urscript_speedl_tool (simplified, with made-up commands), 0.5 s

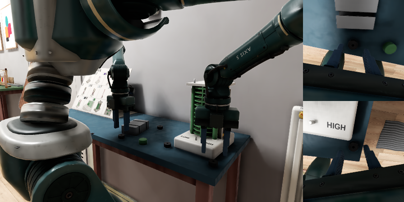R 178 234 514, 0 100 0, 95 0 -30, 46. L -120 234 728, 0 100 -1, 79 0 -61, 46. Base. Camera 285, 0 18 98, 100 0 0

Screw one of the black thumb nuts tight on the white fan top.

right: speedl(in_tool([-0.002, -0.001, 0.048, 0.00, 0.00, -0.01]), a=5)
right: rq_move(148)
left: speedl(in_tool([-0.001, -0.001, 0.001, 0.00, 0.00, 0.00]), a=5)
left: rq_move(148)
set_base([0.000, 0.000, 0.000])
